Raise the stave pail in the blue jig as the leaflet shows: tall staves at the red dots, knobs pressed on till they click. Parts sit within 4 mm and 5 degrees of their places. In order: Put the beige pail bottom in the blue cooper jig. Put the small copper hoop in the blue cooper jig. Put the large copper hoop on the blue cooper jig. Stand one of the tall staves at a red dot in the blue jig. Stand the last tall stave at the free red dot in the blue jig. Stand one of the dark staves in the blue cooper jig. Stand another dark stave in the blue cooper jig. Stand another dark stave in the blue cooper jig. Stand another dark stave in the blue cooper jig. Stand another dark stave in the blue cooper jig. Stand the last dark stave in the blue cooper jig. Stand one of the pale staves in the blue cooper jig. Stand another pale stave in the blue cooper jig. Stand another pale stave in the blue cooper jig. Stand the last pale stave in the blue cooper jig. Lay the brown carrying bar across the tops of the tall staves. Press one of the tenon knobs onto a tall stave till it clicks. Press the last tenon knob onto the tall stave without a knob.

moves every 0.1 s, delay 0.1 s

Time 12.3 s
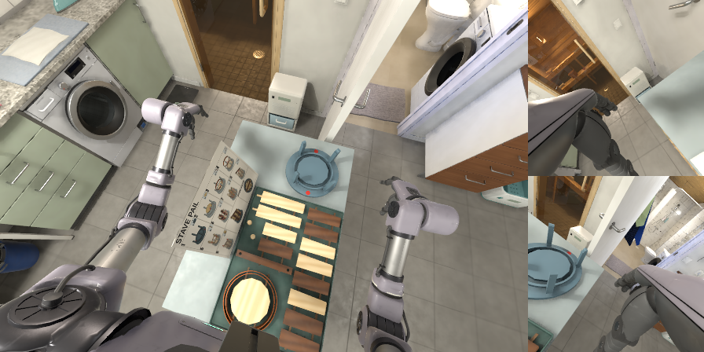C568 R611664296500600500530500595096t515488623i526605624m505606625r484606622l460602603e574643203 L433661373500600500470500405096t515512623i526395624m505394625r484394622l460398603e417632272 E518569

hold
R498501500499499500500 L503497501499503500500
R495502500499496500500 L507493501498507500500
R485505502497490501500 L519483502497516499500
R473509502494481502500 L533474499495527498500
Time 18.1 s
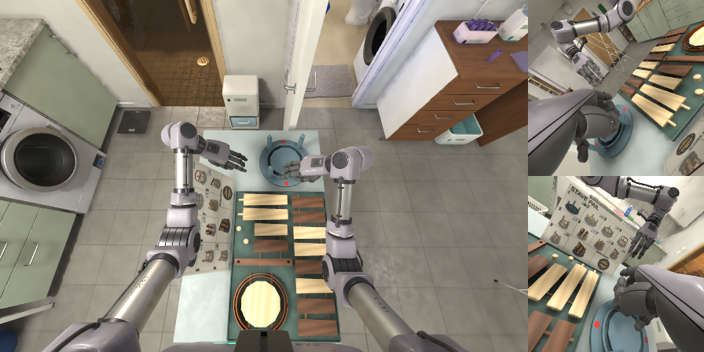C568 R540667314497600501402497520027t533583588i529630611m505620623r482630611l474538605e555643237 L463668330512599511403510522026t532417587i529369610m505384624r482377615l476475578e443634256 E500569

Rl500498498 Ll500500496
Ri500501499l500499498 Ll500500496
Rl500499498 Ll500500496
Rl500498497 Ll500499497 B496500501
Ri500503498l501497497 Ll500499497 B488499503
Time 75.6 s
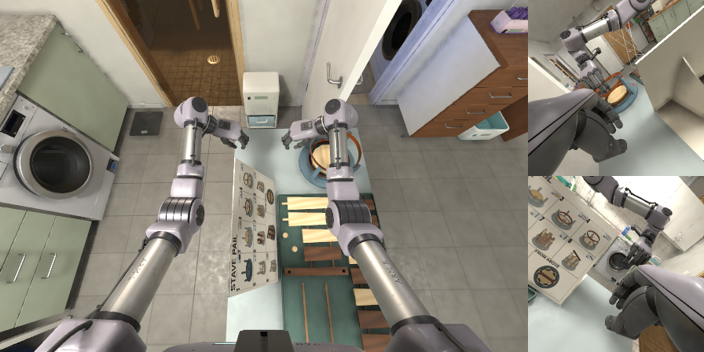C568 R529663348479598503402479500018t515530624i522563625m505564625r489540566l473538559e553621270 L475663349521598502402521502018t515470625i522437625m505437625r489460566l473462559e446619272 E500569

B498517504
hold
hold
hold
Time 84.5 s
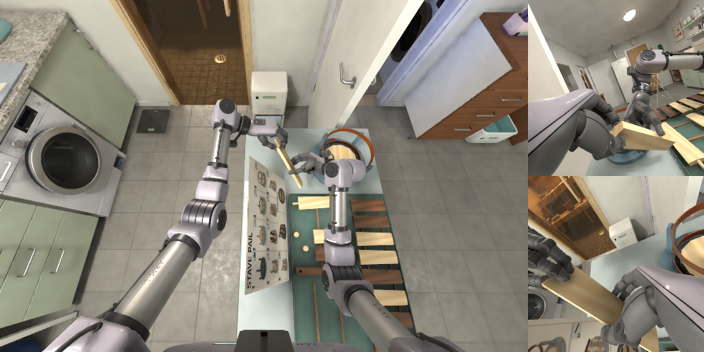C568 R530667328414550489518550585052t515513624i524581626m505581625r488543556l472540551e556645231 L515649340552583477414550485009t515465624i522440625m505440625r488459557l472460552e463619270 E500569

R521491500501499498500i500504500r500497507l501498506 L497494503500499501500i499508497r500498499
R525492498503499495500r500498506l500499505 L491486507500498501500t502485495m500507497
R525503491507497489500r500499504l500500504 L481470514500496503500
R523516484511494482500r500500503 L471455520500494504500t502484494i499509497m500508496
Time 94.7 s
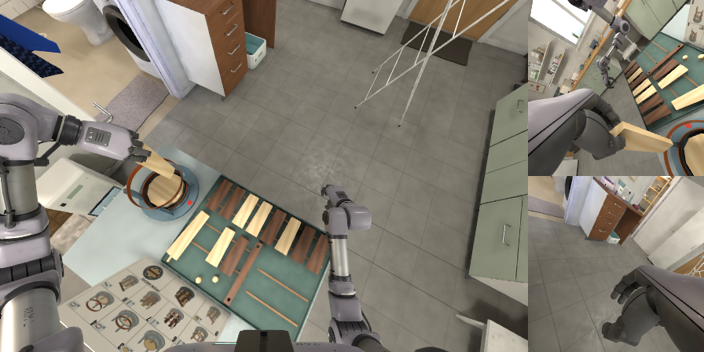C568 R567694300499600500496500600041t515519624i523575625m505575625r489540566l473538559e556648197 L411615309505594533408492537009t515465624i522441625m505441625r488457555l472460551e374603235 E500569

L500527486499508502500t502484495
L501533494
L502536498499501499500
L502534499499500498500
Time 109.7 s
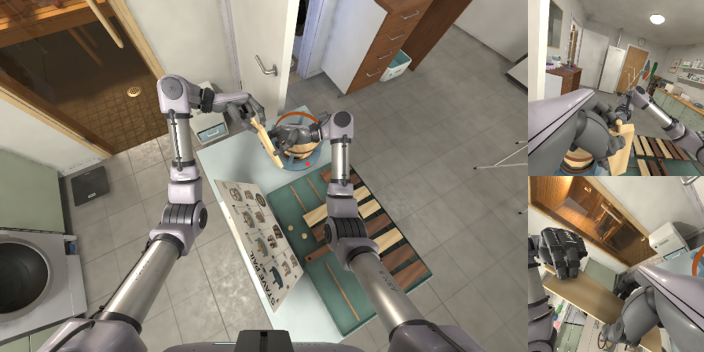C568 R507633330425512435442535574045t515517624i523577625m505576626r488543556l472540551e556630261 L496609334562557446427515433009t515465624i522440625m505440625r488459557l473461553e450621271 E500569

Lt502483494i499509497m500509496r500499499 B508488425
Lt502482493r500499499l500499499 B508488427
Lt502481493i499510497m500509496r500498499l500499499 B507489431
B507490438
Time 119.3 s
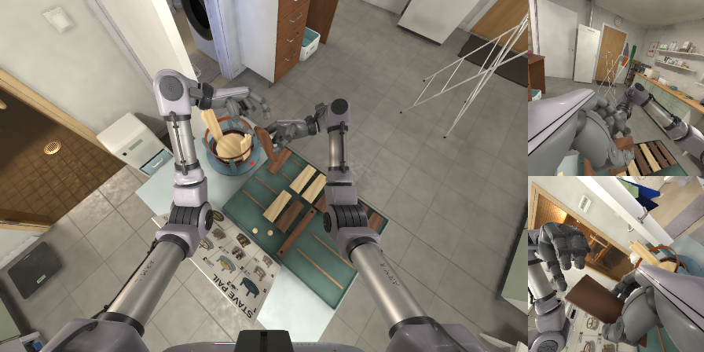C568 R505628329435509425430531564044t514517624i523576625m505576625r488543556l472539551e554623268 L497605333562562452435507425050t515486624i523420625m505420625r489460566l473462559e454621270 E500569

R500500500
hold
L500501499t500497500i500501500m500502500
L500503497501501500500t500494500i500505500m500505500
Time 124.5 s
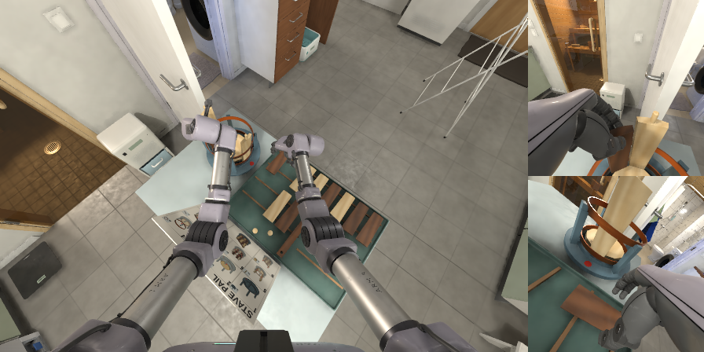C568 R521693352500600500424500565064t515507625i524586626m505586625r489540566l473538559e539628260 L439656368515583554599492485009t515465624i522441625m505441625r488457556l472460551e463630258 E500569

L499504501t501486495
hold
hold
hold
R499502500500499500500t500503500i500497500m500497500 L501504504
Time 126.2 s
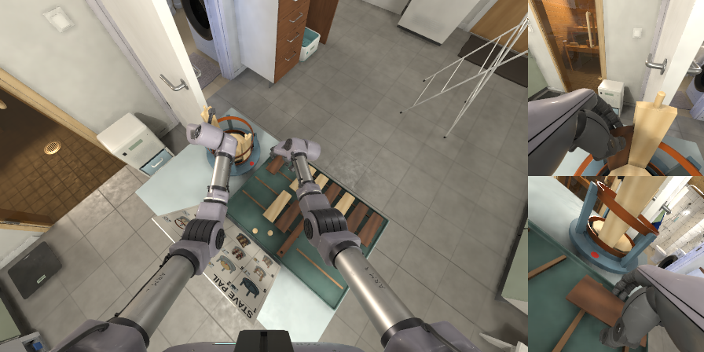C568 R520703352500600500422500563058t515510625i524583626m505583625r489540566l473538560e541624265 L438668371516582554598491485010t515466624i522441626m505441625r488457556l472460551e459630259 E500569

hold
hold
hold
R500500500t500504500i500497500m500496500 Lt501493498i500503499m500504498
Rt500505500i500495500m500495500 L500501499t500499500i500501500m500501500
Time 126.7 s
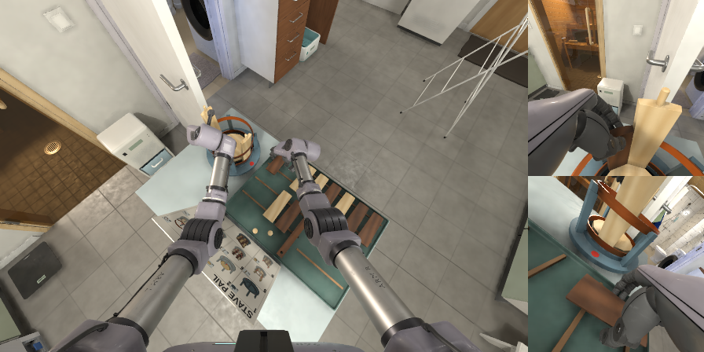C568 R520704352500600500422500563058t515510625i524583626m505583625r489540566l473538560e541624265 L438669371517582555598490485010t515466624i522441626m505441625r488457556l472460551e459630259 E500569

Rm500495500 Lt500501500i500499500m500499500
Rt500504500i500495500m500495500
Rt500504500i500495500m500495500 L501501500t500500499i500499500m500499500
Rt500504500 Lt500501500i500498500m500499500
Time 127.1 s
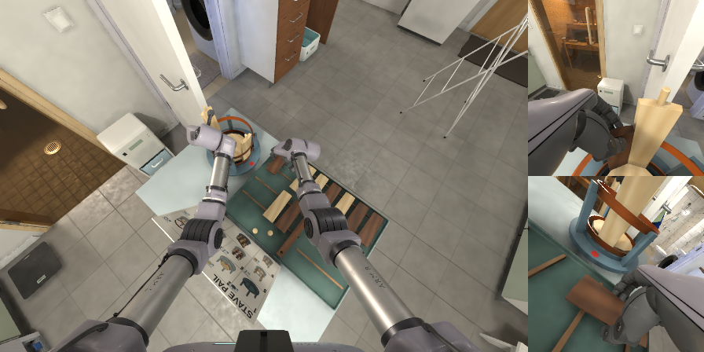C568 R520704352500600500422500563047t515515625i523577626m505577625r489540566l473538560e541624266 L438669371517582554598490485013t515468624i522439626m505440625r488457556l472460551e459630259 E500569

R500497500t501507499m500497499 L500496501t500505500i500495500m500494500
R500492500t502519496i499492498m500492497r500500497l500500498 L499490501t500509501i501491500m500491500r500502505l500501504
R500481501t502529493i499487497m500488496 L498481501t500511500i501490500m500489500r500501505l501502505
R502470502499501499500t502524495i499488498m500489497r500500497l500500497 L498474501t500511500i501489500m500489500r500501505l501502506
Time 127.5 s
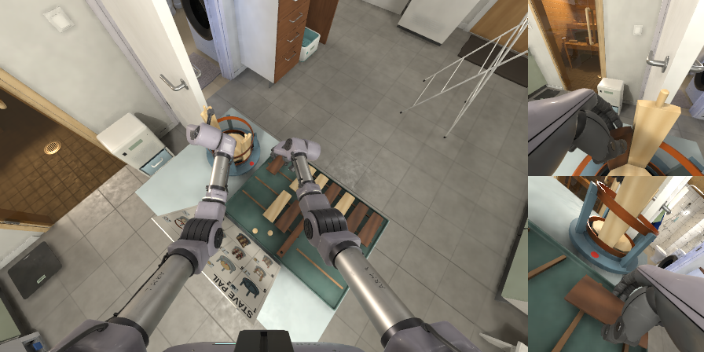C568 R520702352500600500422500563043t515517624i523576625m505575625r489540564l473538559e540626264 L437667371517582554598490485026t515474624i522432626m505433625r488459558l473461553e459629260 E500569

R509458507498504498500t501522495i499487498m500488497r500500497 L498469503499499498500t500511500i501490500m500490500r500501505l500501505
R515450513496508498500t502520496i499489498m500490498l500500498 L501465505498498495500t500507500r500501505
R519443519495515499500t502518497i499490499m500491498r500500497l500500498 L506462509497497491500
R517441522494520502500t502516497i499492498m500492498r500500497l500500498 L512461511496497487500
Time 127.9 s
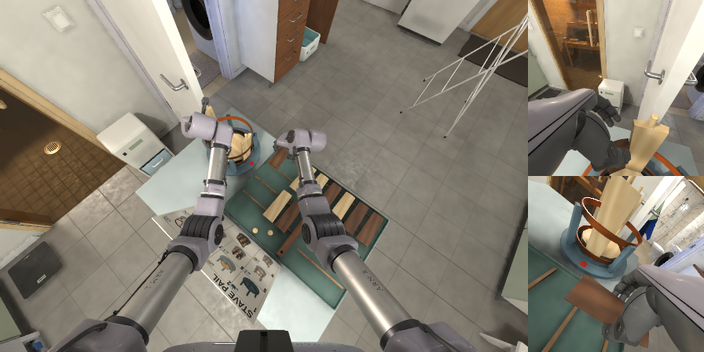C568 R525683356502600496428504569043t515518624i523575625m505575625r489540561l473538556e540625264 L438653372520582554598485487049t515485624i523421626m505421625r489460565l473462559e460625265 E500569

R505448527494524509500t501514498i499492499m500493499l500500498 L519462511494499483500
R488458533496525517500t501512498i500493499m500494499r500501497l500501498 L525465509492501480500
R469472535499523524500l500501498 L530469507491503479500
R456483533502520528500t501511498i500494499l500501498 L533474505490505479500
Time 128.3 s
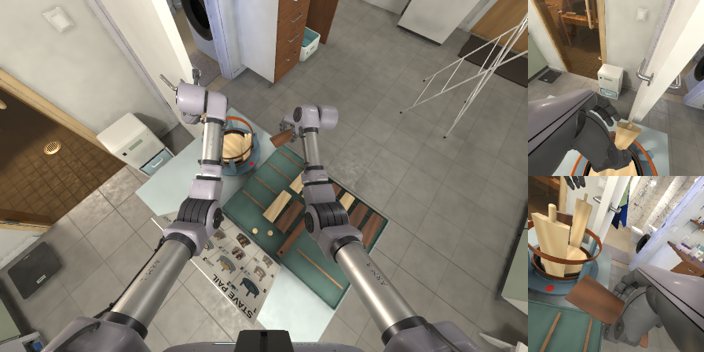C568 R523663368483598492455500589043t515517624i523576625m505575625r488541557l473538553e541618272 L447638376540579547591459490050t515486624i523421626m505421625r489460566l473462559e460614275 E500569

R448485529503516529500r500501499 L536478502489506479500
R446479525504513529500r500502499l500501499 L537481500489507479500
R451470521505510525500t501513498i500493499 L533487500491506484500
R458467515504507521500t501514498l500501499 L528495501493505489500
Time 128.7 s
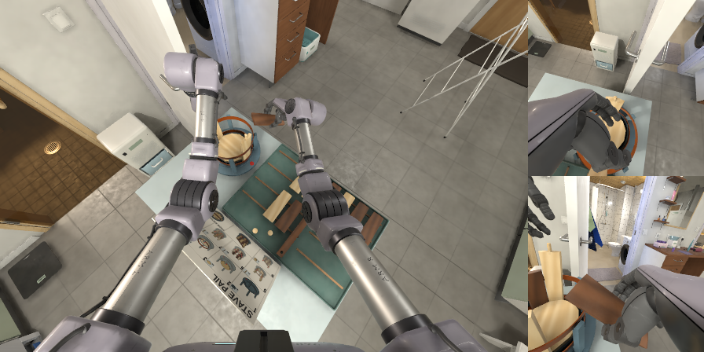C568 R501654380445583503479483596043t515517624i523575625m505575625r488543556l472539551e536612275 L463628377565569531574434491050t515486624i523421626m505421625r489460566l473462559e459604282 E500569

R471474509503503513500 L523504502496503493500
R485485504502501507500m500493498 L516508504
R495494501 L509507502500501499500
L505504501
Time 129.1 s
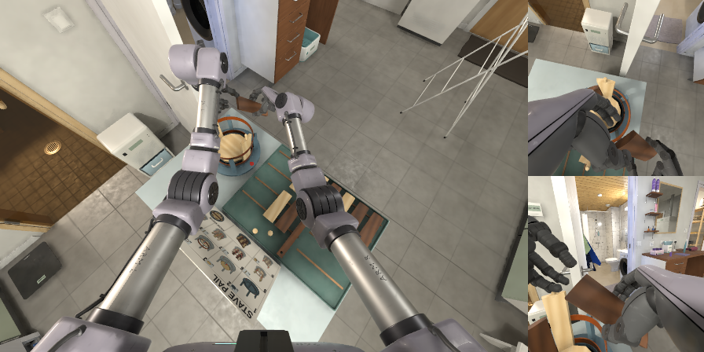C568 R490645383432573508486477596043t515517624i523575625m505575625r488543556l472540551e534609276 L472629377572565526568428492050t515486624i523421626m505421625r489460566l473462559e461601283 E500569

hold
R500500500
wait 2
L501501500t500495500i500504500m500503500
L503503499500499500500t500492500i499507500m500507500
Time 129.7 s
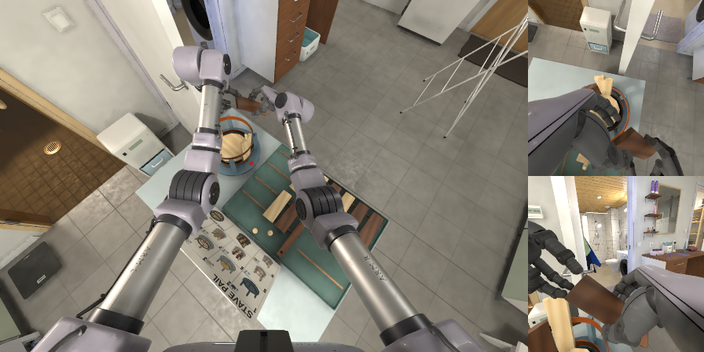C568 R490644383432573508487476596043t515517624i523575625m505575625r488543556l472540551e534609276 L473630378572565525568427491050t515486624i523421626m505421625r489460566l473462559e461601283 E500569

L506506500t500489500i499510500m500510500
L508508502500499499500t500489500i499511500m500511500
L507507503t500490500i499511500m500511500
L506505503t500490500i499507500m500511500
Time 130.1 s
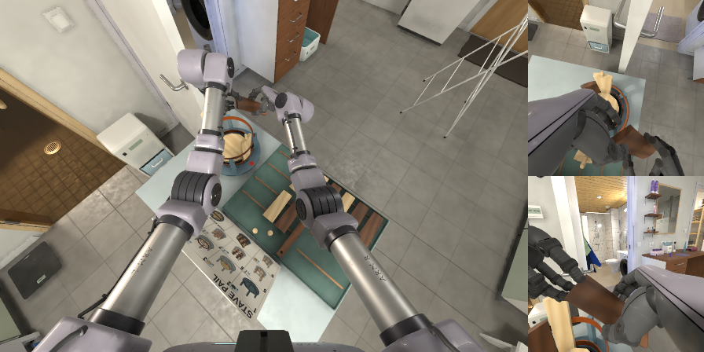C568 R490645383432573508486476596043t515517624i523575625m505575625r488543556l472540551e534609276 L475633378572564526568427492026t515473624i522433626m505433625r489460566l473462559e463601283 E500569

L504503502t500497500i499507499m500505500
L503502501t500497500m500504500
Lt501496499m500503499
Lt502484495i499507498m500508497r500500498l500500498
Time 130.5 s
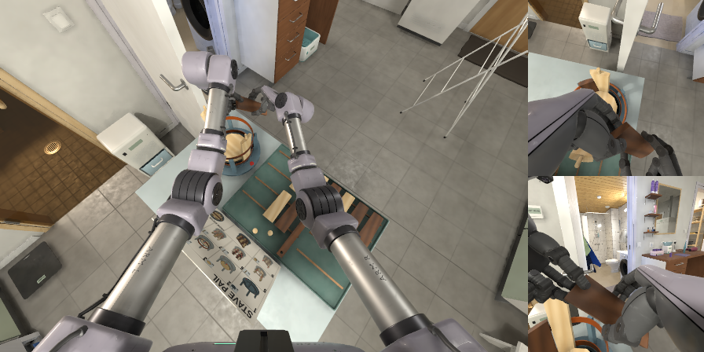C568 R490645383432573508486476596043t514517624i523575625m505575625r488543556l472540551e534609276 L477634379572564526568427492013t515468625i522440625m505440626r489460566l473462559e463601283 E500569

Lt503475490i499512496m500511494r500500497
Li499512495m500512494l500500497
Lt503478492i499512496r500500497 B499500501
Lt503480492i499511496m500511495r500500497l500500498 B490500512
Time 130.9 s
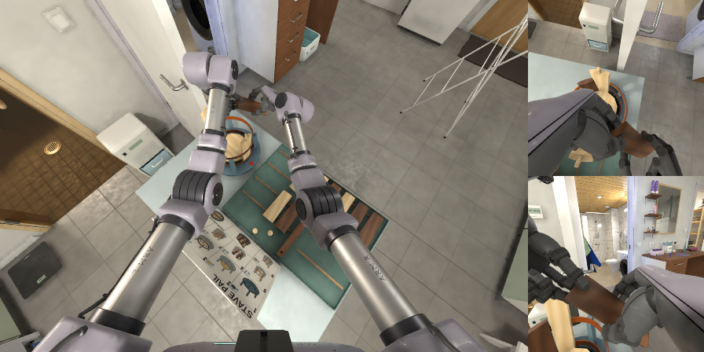C568 R490644383432573508486476596043t514517624i523575625m505575625r488543556l472540551e534609276 L477634379572564526568427492009t515466624i521441625m505441625r489460563l473462556e463601283 E500569

Lt502480493l500500498 B475500529
Lt502482494i499510497m500509496r500499497l500500498 B460499546
Lt502483494i499509497l500499498 B455499551
Lt502484494r500499497l500499498 B460499546
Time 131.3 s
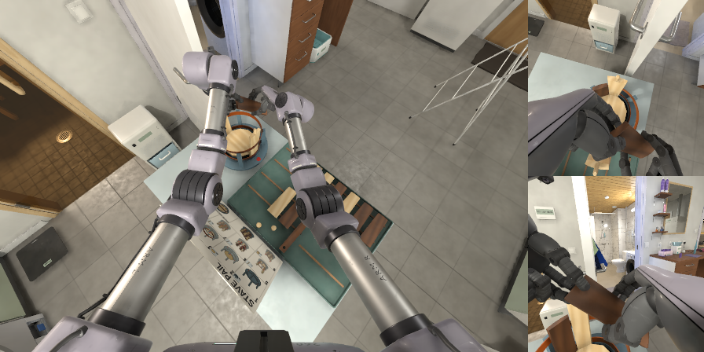C568 R490645383432573508486477596043t514517624i523575625m505575625r488543556l472540551e532609274 L477634379572564526568427492010t515466624i521441625m505441625r488459559l473462554e462601280 E500569

R502498502501501500500 Lt502485495i499508497m500508497l500499498 B473500531
Lt502486495i499507497m500507497r500499498
R501498503 Ll500499499
Lr500499499l500499499
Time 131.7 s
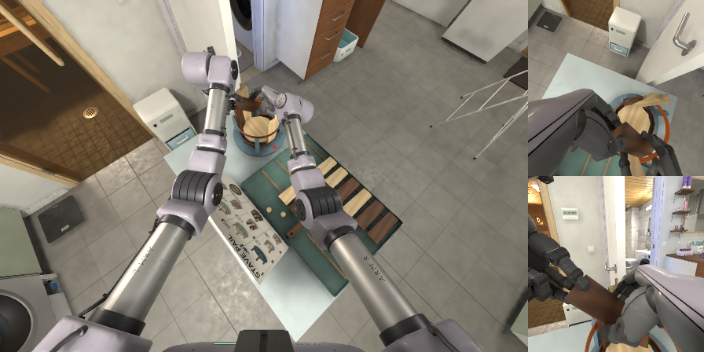C568 R490645383432573509487476596043t514517624i523575625m505575625r488543556l472540551e534610276 L477634378572564526568427492010t515466624i521441625m505441625r488458556l473461552e463601283 E500569

Lt502484495i499508498m500508497
Rt503514498 Lt502482494i499509497m500509496l500499499
hold
Lt502483494
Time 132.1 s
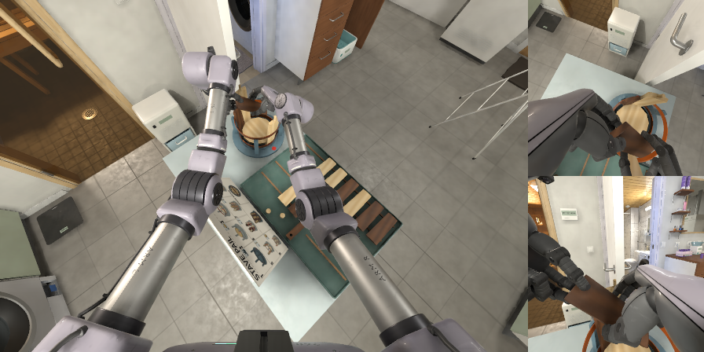C568 R490645383432573509487476596043t515517624i523575625m505575625r488543556l472540551e534610276 L477634379572564526568427492010t515466624i521441625m505441625r488457556l472460551e463601283 E500569

Li499508497
hold
Lt502484495m500508497
Rt502512499i500494500m500495499 L500500500
R500498500t501505500i500498500m500498500 L500498500
R500497500t500499500i500501500m500501500 L500497500
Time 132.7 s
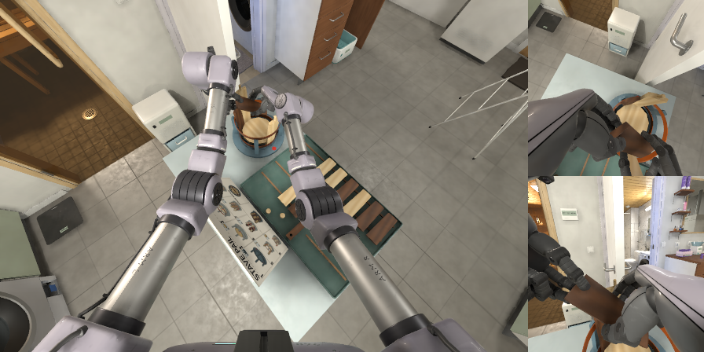C568 R490644383432573509487476596044t515516624i523575626m505575625r488543556l472540551e534610275 L477634379572564526568427492010t514466624i521442625m505441625r488457556l472460550e463601283 E500569

R500497500 L500497500t502485495
Ri500501500m500501500
Rt500499500i500501500m500501500 Li499507498m500507497
R500500500t500498500i500502500m500502500 Lt502486496
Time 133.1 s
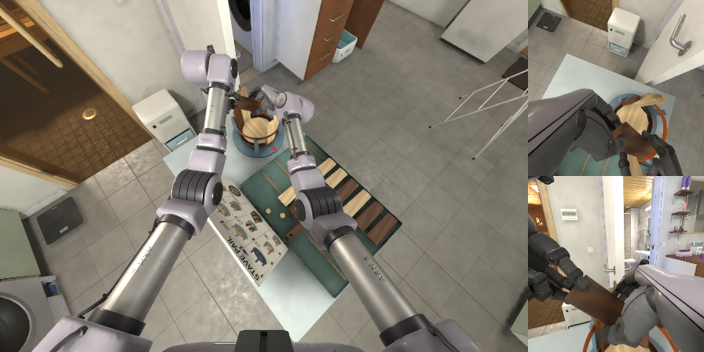C568 R490643383432573509487476596047t515515624i523577626m505576625r488543556l472540551e533610275 L477633378572564526568427492010t515467624i521442625m505442625r488457556l472460550e463600283 E500569

R504495500t500494500i501506500m500506500r500499502l500499502
R510489499t500492500i501509500m500509500r500498506l500499504 L500499501
R517482496500499499500t500494500r500497507l501498505 L501495501501503500500t502487496m500506497
R522476493500497498500t500498500r500498506l500498505 L502489502502507501500t501488496i500506498
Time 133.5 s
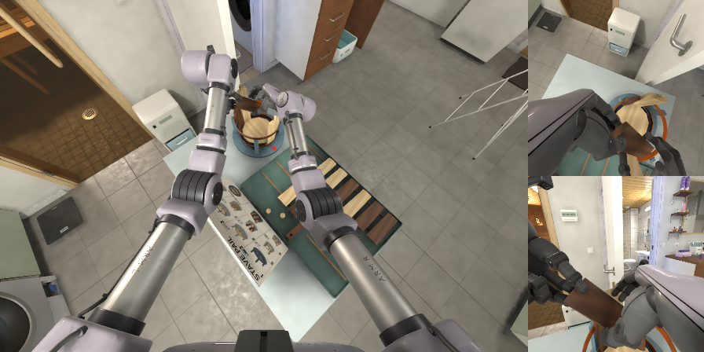C568 R493640383432573509487476596061t515508624i524584626m505584626r488541560l473539553e535612274 L477633379572564526568427492010t515467624i521441625m505442625r488457556l472460550e463600283 E500569

R527473485499494495500r500499504l500499504 L505477503505516502500
R529475477498491492500r500500503l500500503 L508465504508525503500
R530488468497490489500l500500502 L508463503510531504500
R531500461498490488500 L507469500511534505500
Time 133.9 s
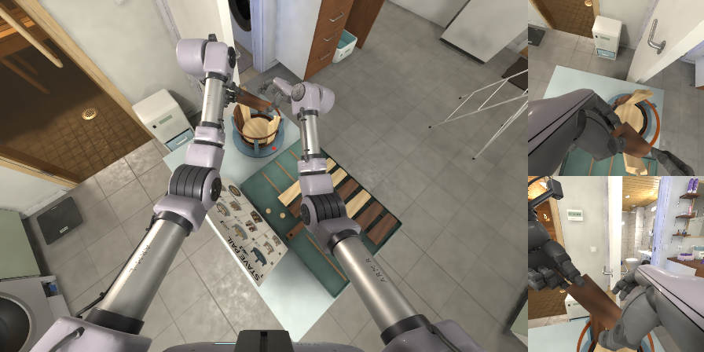C568 R504630375438579502477479595064t515507624i524586626m505586625r489540565l473538558e539617272 L479622379575565511565431467010t515467624i521441625m505442625r488457556l472460550e463594286 E500569

R530514458498490488500 L507478498512534505500
R528523458499491489500 L506484498513534505500
R525530459499492490500 L505489498514534506500
R523533460499493491500 L503494497515533506500
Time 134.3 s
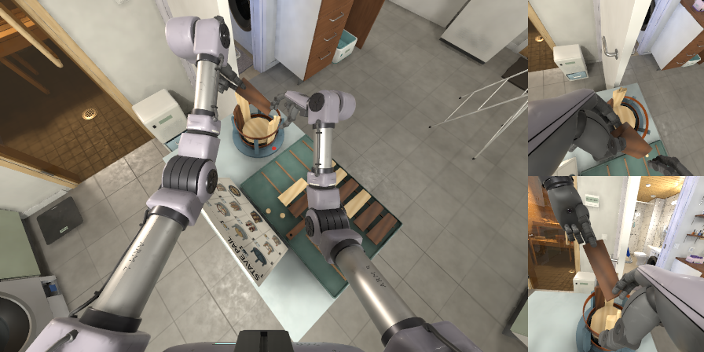C568 R517637358452588495462485591064t515507624i524586626m505586625r489540566l473537559e543627262 L482613378569571487544445429010t515467624i521441625m505442625r488457556l472460550e461590288 E500569

R521536460500494492500 L503499497516533507500
R519537460500495492500 L502503497516533507500
R517538460500495492500 L501506497516532508500
R516537461501495493500 L500509499517531508500
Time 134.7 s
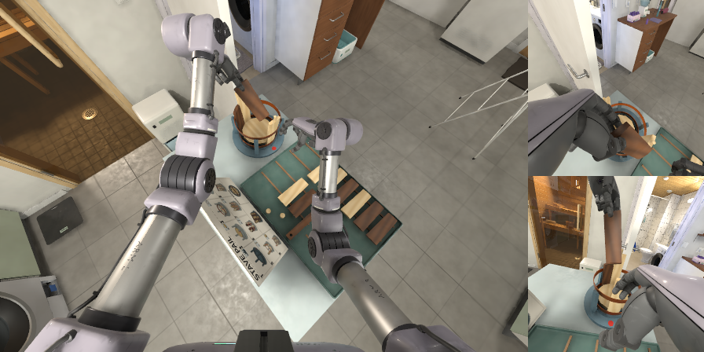C568 R526651341464593492454490588064t515507624i524586626m505586625r489540566l473537559e545638248 L482614376552582475508466406010t515467624i521441625m505442625r488457556l472460550e460592287 E500569

R515538460501495493500 L499512500518531508500
R514537460502495493500 L499515500519530508500
R514537459502495493500 L498517501520530509500
R515536458502495493500 L497519501520530510500
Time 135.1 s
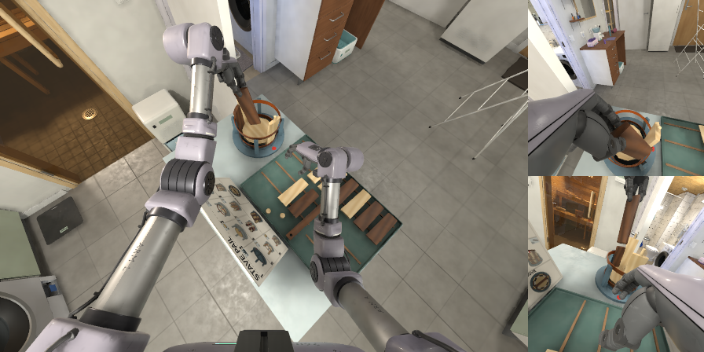C568 R532667325474596493447492585064t515507624i524586626m505586625r489540566l473537559e547645230 L481619376530593480467491406010t515467624i521441625m505442625r488457556l472460550e459596286 E500569

R515535460502495492500 L497518502520528510500
R514535461503496491500 L497519503520526510500
R515535464504496490500 L497522503517521508500
R517535468504496489500 L497526501511514506500t501487496i499507498
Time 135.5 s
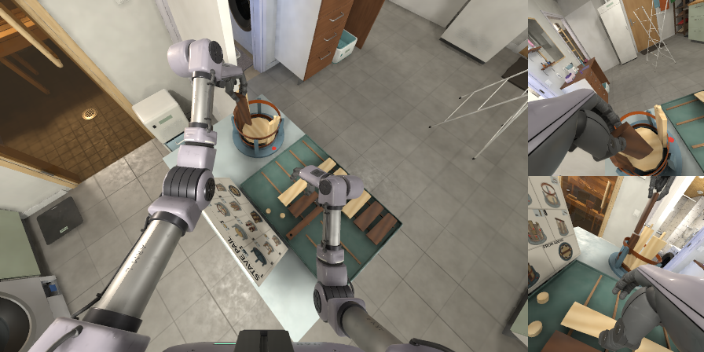C568 R539682308486599496441495581064t515507624i524586626m505586625r489540566l473537559e548648212 L479628378512599500433508426010t515467624i521441625m505442625r488457556l472460550e458601284 E500569

R516528480504496490500 L498530500506507503500
R512518491503498492500 L499534499
R507509498502499495500 L498536498500500501500
L497535498499500501500
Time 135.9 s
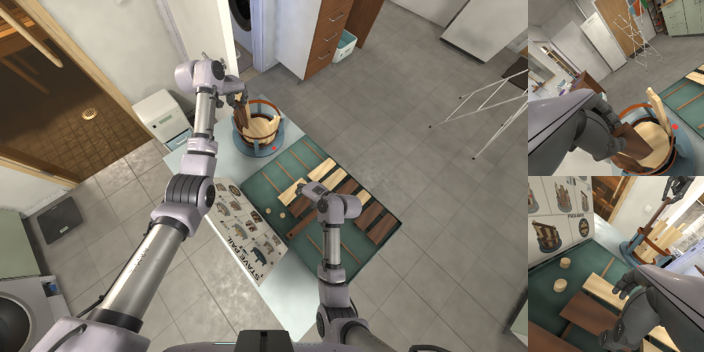C568 R546693301499600500437499578064t515507624i524586626m505586625r489540566l473537559e549648204 L478641378508599507426511433010t515467624i521441626m505442625r488457556l472460550e458606281 E500569

L496534497499500501500
L496533497498500502500
L497523498t501488496m500505498
L499512499
